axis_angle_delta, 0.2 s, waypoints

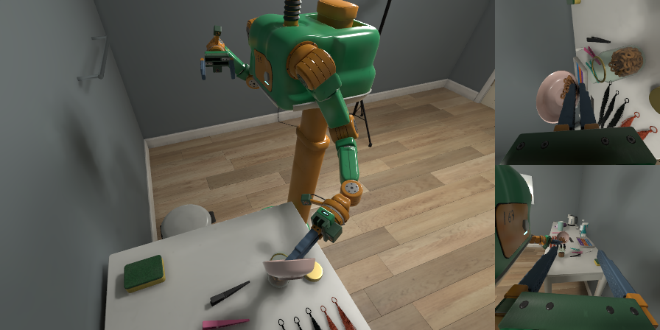R 250 -72 343, 21 97 -8, 98 -21 4, 80. L 240 465 124, 89 38 -27, -29 0 -96, 6. Camera 417 689 669, -24 -70 -68, -94 33 -1

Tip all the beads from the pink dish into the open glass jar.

right position: 0.0 0.0 0.0; rotation: 0.93 -0.37 0.05 0.1
left position: -0.1 0.1 0.0; rotation: 0.94 0.31 0.14 0.6; gripper: 0.0
